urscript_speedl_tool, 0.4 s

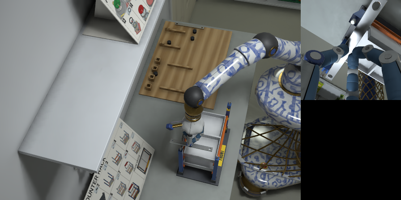R 56 1385 688, -4 98 -20, 28 21 94, 4, tips 0 -12 148, 8 7 144, -4 7 145. Base. Camera 1684, -7 84 54, 100 8 0

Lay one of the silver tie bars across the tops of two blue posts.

speedl(in_tool([-0.062, -0.024, 0.005, 0.05, 0.00, 0.01]), a=5)
rq_move(255)
set_thumb([0.000, 0.000, 0.000])
set_index([0.000, 0.000, 0.000])
set_middle([0.000, 0.000, 0.000])
set_base([0.000, 0.000, 0.000])
